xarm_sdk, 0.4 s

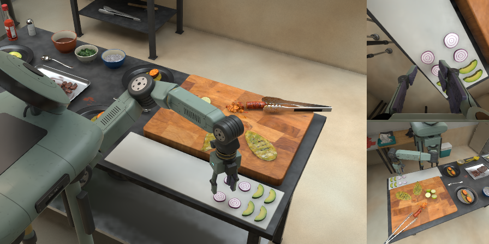R 434 -453 82, 0 0 -100, 79 -61 0, 49. Base. Camera -512 -810 1228, 67 36 -66, 48 -88 1
arm.set_servo_cartesian([434.2, -453.1, 82.2, -179.9, 0.0, 52.1])
arm.set_gripper_position(350)
base.move(0.0, 0.0, 0.0)

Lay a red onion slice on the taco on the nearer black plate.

arm.set_servo_cartesian([441.2, -444.2, 42.7, -180.0, 0.0, 52.8])
arm.set_gripper_position(353)
